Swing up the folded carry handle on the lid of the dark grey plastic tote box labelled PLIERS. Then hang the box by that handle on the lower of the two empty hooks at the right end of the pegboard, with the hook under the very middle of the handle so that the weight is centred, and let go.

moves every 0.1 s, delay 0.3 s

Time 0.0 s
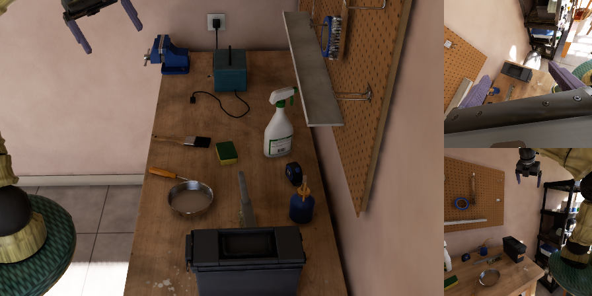C538 R436619494551564442418514444110e344628511

hold
R504504499500501499500
R509510497500504498500
R517519495501507497500
R524527494501510496500
R530535492501512494500
R536542490501515493500e530523529
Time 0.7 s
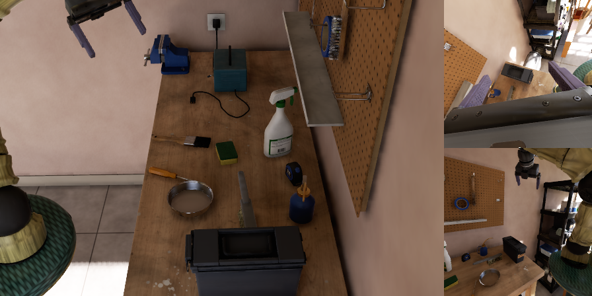C538 R440624493549563440416517449110e346629514

R539546488502516493500e538527530
R540547488503516493460e542528527
R539547487503515493460e544527522
R538547486504515493460e546526518
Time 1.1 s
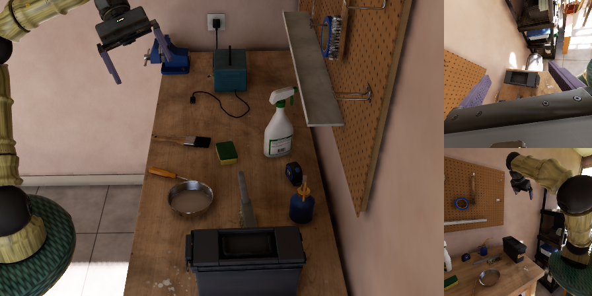C538 R454641489541560431409526468110e358639526

R538548486505515493460e547526513
R537549485506515493460e548526509
R535550484507516493460e547526505
R533551483509516493475e546523500
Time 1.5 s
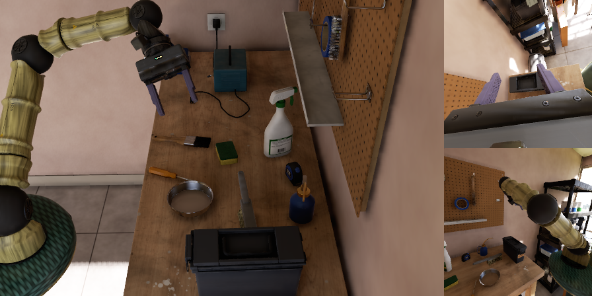C538 R469659484532560427407535488070e373648533

R531552482511516492500e544520496
R529553481513517492500e544519492
R527554481515519492500e545516487
R525555481518521492500e546513482
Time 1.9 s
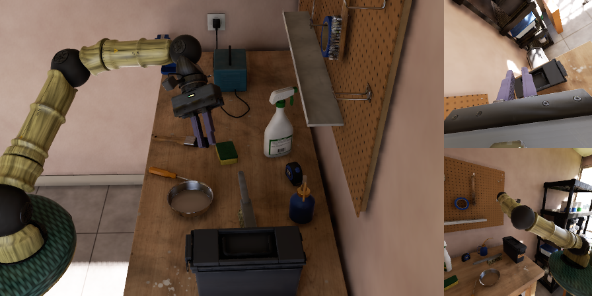C538 R484681477521566427412545515016e394659535

R523555482521524493500e546510477
R521554483522526493500e545506472
R520552486523526493500e543505469
R519548489524526494500e539506468
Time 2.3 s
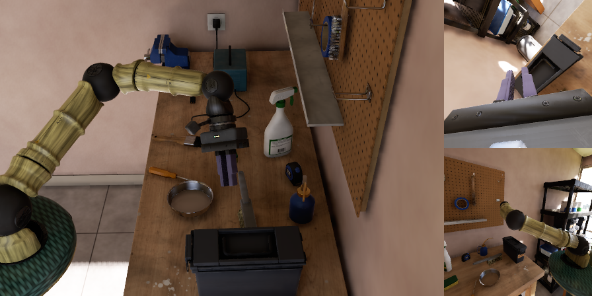C538 R496705469509580440427546551016e413666530

R518543491523526494500
R518538493521525495500
R516532495519521495500
R513525497515517496500e519505478
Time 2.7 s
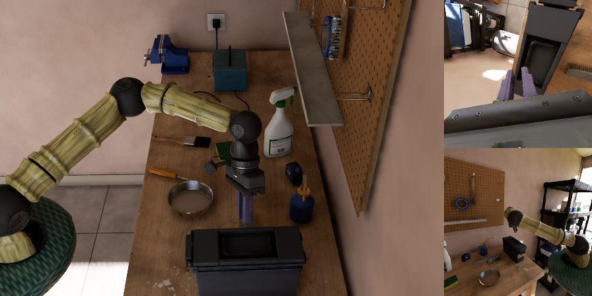C538 R504727464498595469459527587016e432670518

R509518498511513497500e513506485
R506512498507509498500
R503506498504505499500
hold
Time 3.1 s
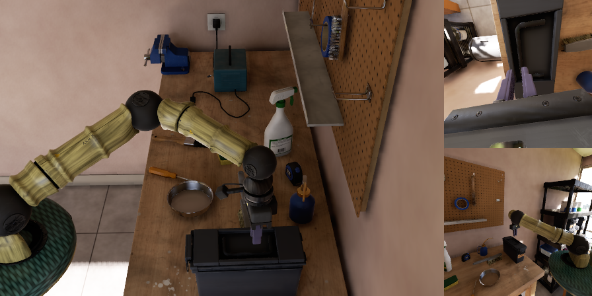C538 R511740462498600495488505599016e444672506

R500499500
hold
hold
hold
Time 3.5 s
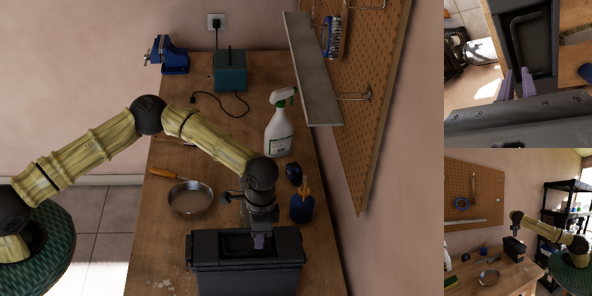C538 R512742461500600500495500600016e446673503

R501503501
R503508503
R505512504
R505514504500501499500
R503513503
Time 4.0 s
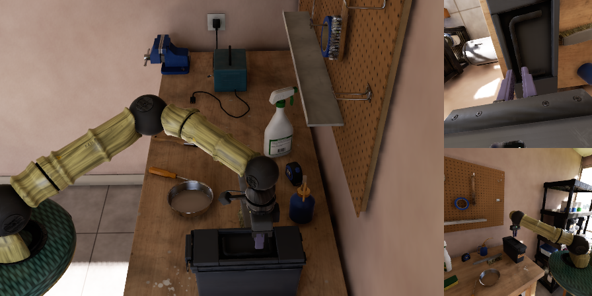C538 R512743462500600500495500600016e446673503

R500510501
R500508500
R500508500
R500508500e502508501
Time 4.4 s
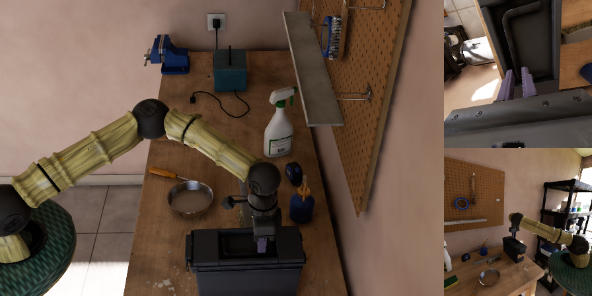C538 R514748463500600500496500600016e447676503

R500508500
R500508500
R499506499
R499503499
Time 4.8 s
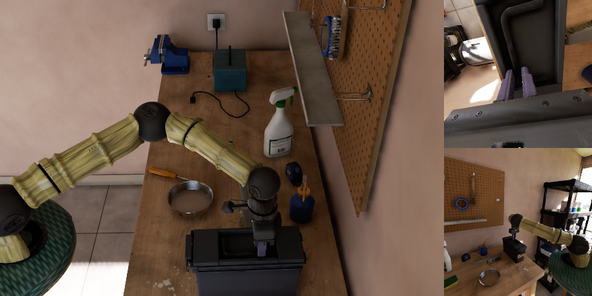C538 R514752463500600500496500600016e448678503

R500501500
R500500500500500500493
R500500500
hold
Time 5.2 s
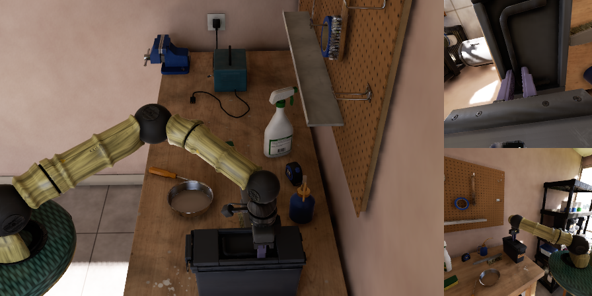C538 R514754463501600500496500600016e448680503

hold
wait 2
R500495501
R500490501501500501500
R500483503503500501500
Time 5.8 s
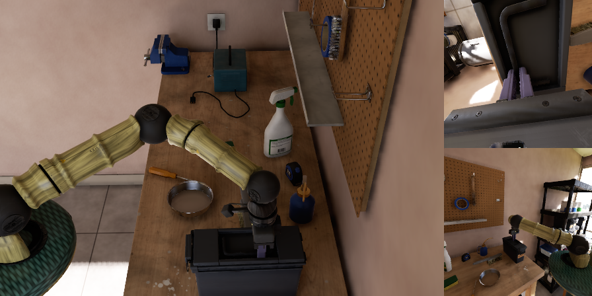C538 R514754463500600500496500600009e448680503

R500480505505500500500
R500481507508500500500
R499485507512500500500e504487487
R500491505516500501500
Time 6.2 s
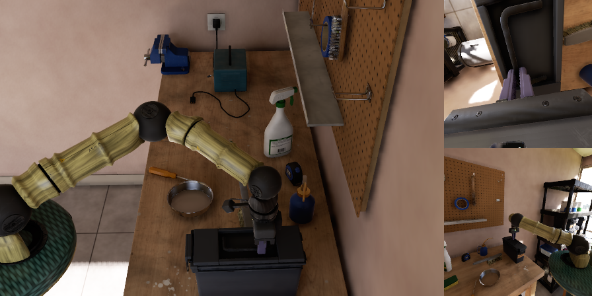C538 R514749464499600503495497600009e448677502

R500496502519500501514
R500499501520500500500
R500500501519501500500
R499502502519500501500
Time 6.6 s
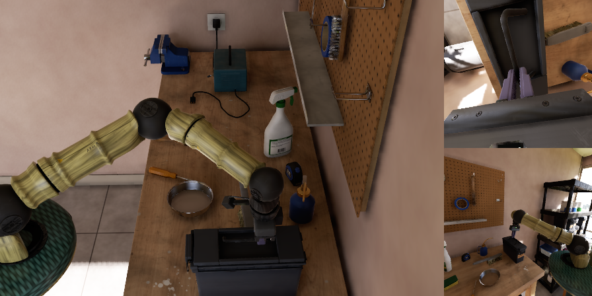C538 R514745467498598522495478598009e449672497

R499502504519500501500
R500499510519500501500e509504478
R500495517519500501500e506504484
R499492522519500501500e505502486
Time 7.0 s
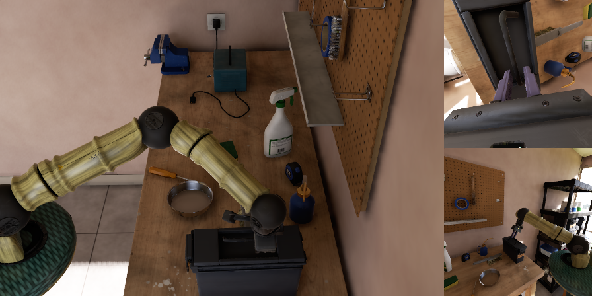C538 R514745467497587548496451587023e454669485

R499490522520500501500
R499490520520500500500e504498481
R499493517518501500477e504498480
R499497510514501501500e504501481
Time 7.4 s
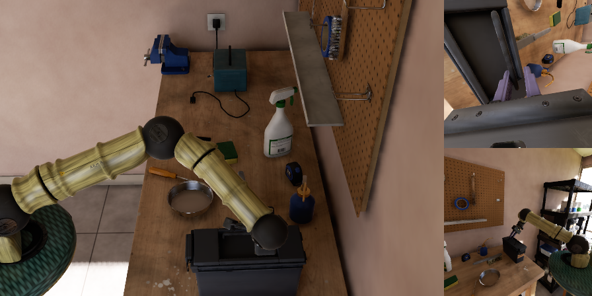C538 R514743475496570571497429570023e457670477

R499501503509500500500e504503484
R500501499504500500500
R500500498
hold
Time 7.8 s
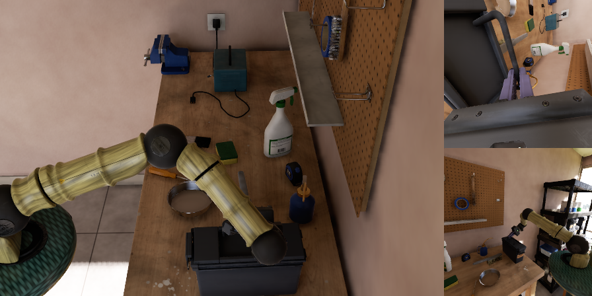C538 R513741481496551586498414551008e459670469

hold
R499492500
R499482500e496485496
R500470501e493476492
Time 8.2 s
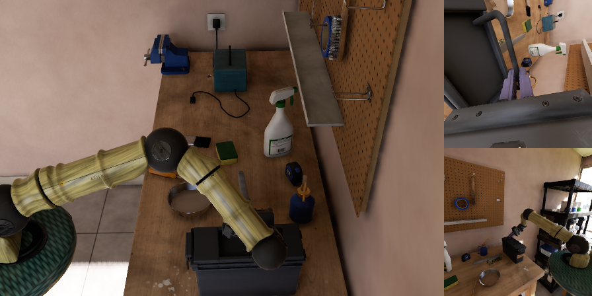C538 R513741481496550587498413550008e460671466

R499462499
R499453499
R500447500500501500500
R500445500500503500500e483469501
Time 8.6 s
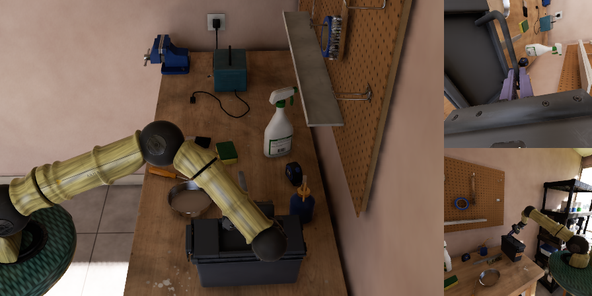C538 R514733481497550587498413550008e458665465

R499445500501506500500e481469503
R499446501501510500500e477465505
R499448501500513500500
R499454500500516501500
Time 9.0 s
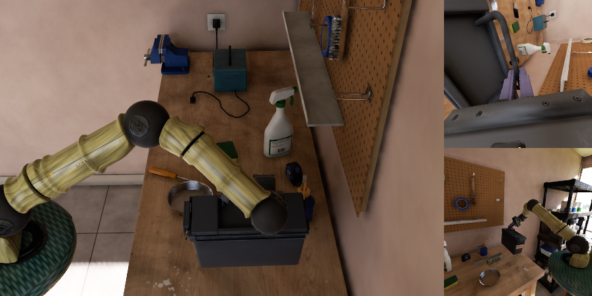C538 R513711481499550586500414550008e452652464

R499459500500517501500
R499464500500518500500
R499468500500518500500
R498471500500517501500e468477510
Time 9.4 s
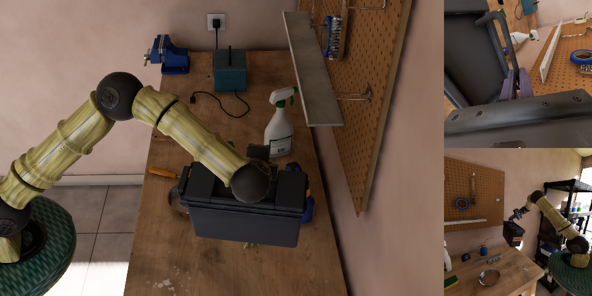C538 R513691481518550585511413549008e440636467

R499473499501517501500e468479510
R499474499501518501500
R499475499500518501500
R499475499500518501500
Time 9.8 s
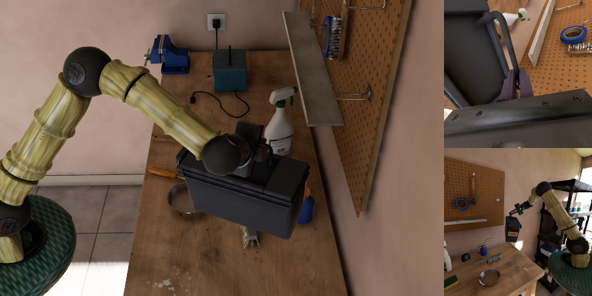C538 R513677481540550577523414545008e426624470

R499476499500517500500
R500476498501517500500
R501477497501518500500
R503477498500518501500
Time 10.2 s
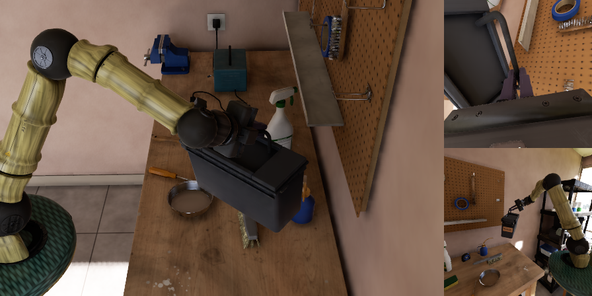C538 R513667481560550563535414537008e411615473

R504477498500518501500e478494506
R508477498501518500500
R512479498501518500500
R518480497501518500500
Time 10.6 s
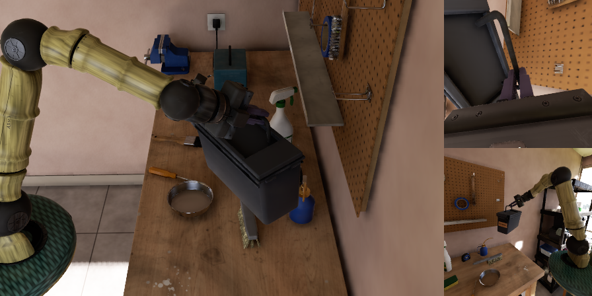C538 R514658480574551544544414526008e398610473

R524481497501517500500
R527485498500515500500
R526489498500512499500
R520492498501509499500
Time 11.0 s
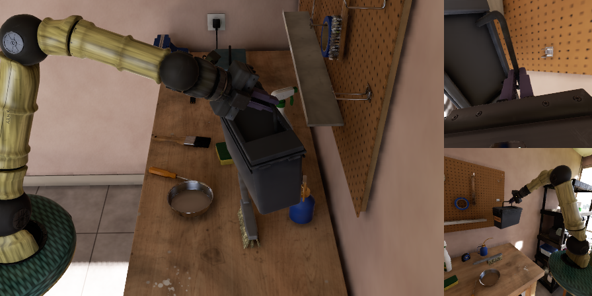C538 R521649478583551522549414513008e395611480

R512494497501506500500
R505496498
R501497499500501499500
hold
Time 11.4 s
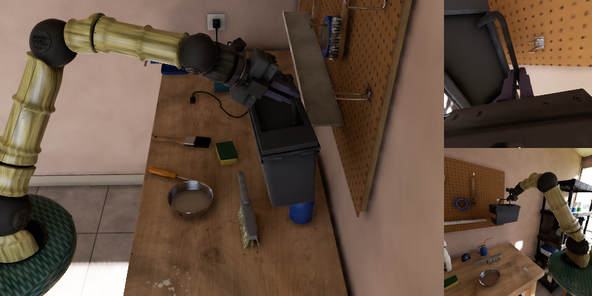C538 R531646478586551508550414505008e403619492

hold
hold
hold
hold
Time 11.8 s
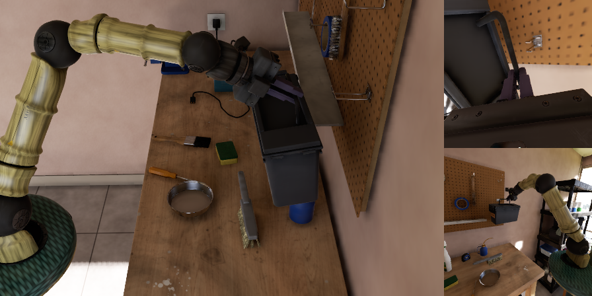C538 R532645478586550506550413505008e405621493

R498498499501501500500
hold
R499498500501500500500
hold
hold
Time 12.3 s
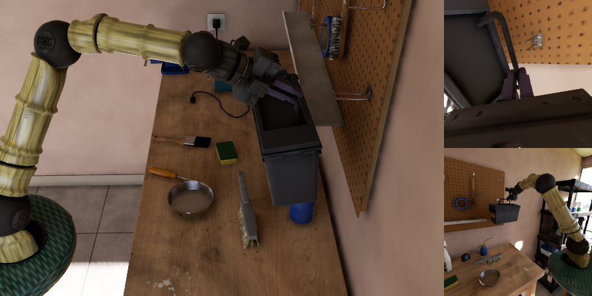C538 R532645477586550506550414504008e405621493

R504498500
R510498500
R518498500
R523497499501501499500
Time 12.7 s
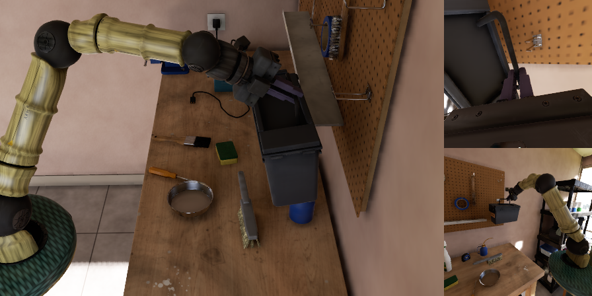C538 R532645477586550506550414504008e405621493

R527497499
R529498500e533521498
R531497500
R531498500
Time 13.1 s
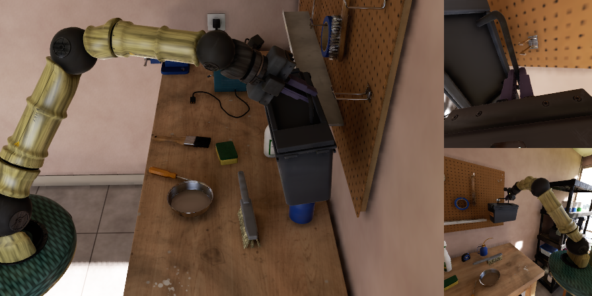C538 R541644477587550506550413503008e413624493

R530500499
R527504499
R520509500
R511513500
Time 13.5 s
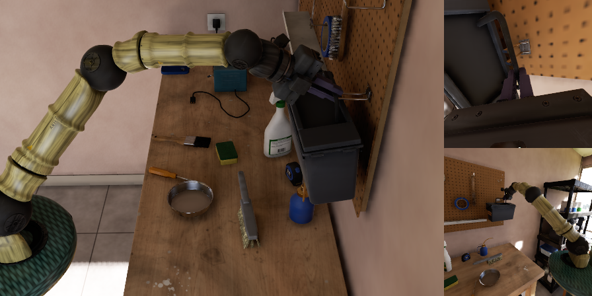C538 R554644478587550505550413503008e427634491

R502510500
R499505500
R499503500
hold
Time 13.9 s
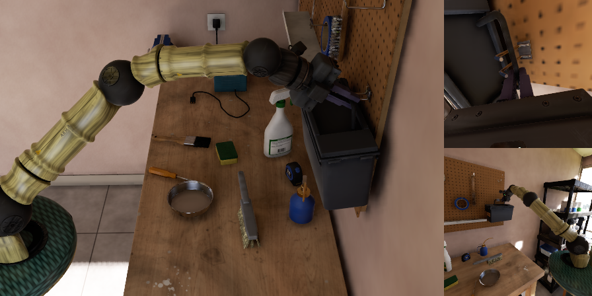C538 R562649478587550505550413503008e436641487

hold
R500499500501500500500
hold
hold
hold
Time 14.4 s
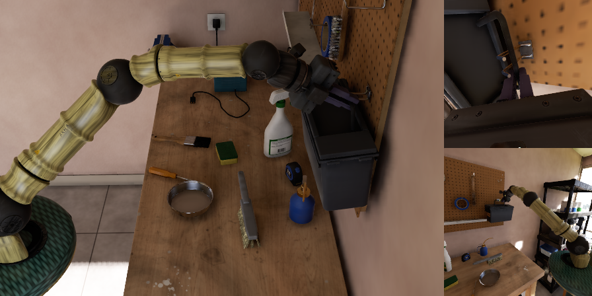C538 R562649478587549506549413502008e436641488

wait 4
R499500500500500500520
R500502500
R500503500499500501500
hold
R499500499
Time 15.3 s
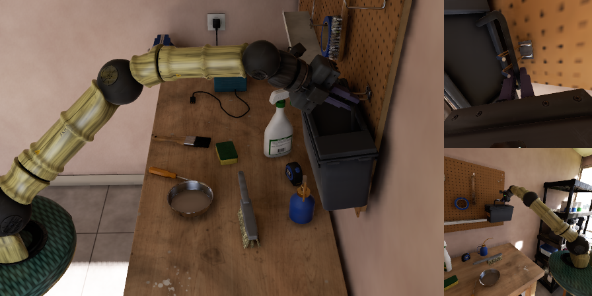C538 R562649478587549506549413502028e436641488

R495497499
R489494499
R480488499
R471483499
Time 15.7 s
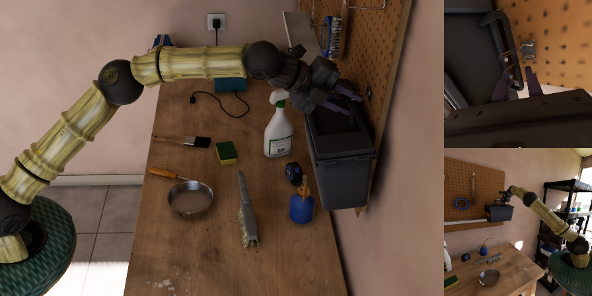C538 R562650478586550505550413503028e435640488

R462478498
R457475497500500500540
R457474497500500500540
R461477498500500500540e463479503
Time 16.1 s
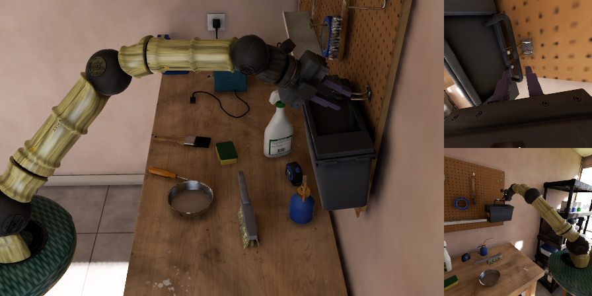C538 R552645477587550505550413503028e424631491

R472484499500500500540e473487503
R483490499500500500540
R493496499499500501521
hold
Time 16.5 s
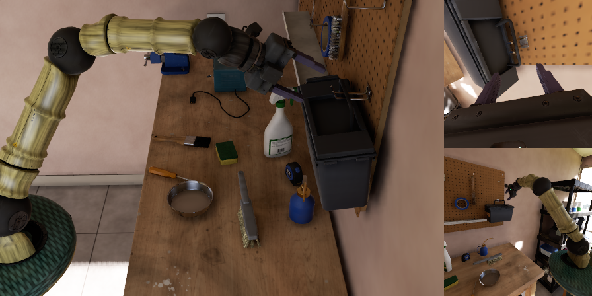C538 R534635476587549506549413502078e408621492

R500500501500500500500
R500499500
hold
hold
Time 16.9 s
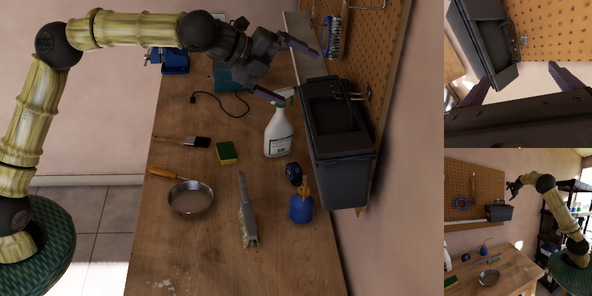C538 R531633476587550506550413503110e406621492

hold
hold
hold
R500500500
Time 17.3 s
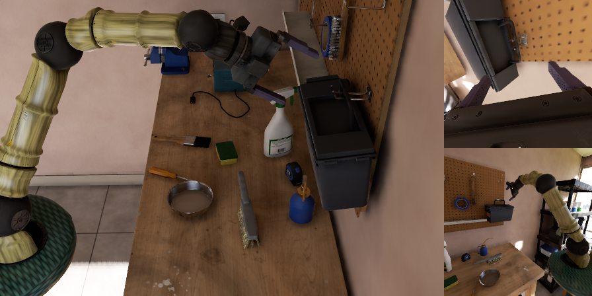C538 R531633476587549506549413503110e406620492

hold
hold
hold
hold
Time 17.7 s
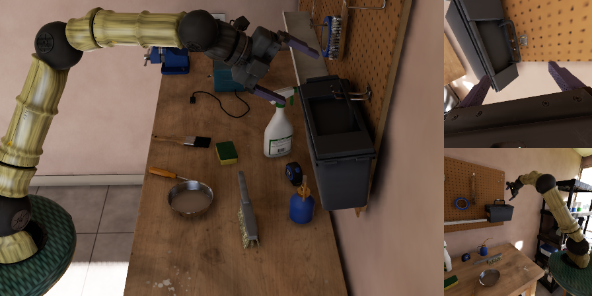C538 R531633476587549506549413503110e406621492

hold
hold
hold
hold
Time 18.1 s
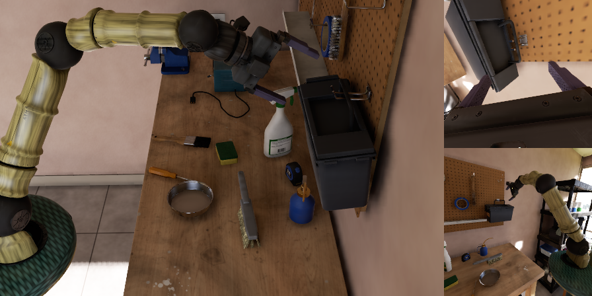C538 R531633476587549506549413503110e406621492

done
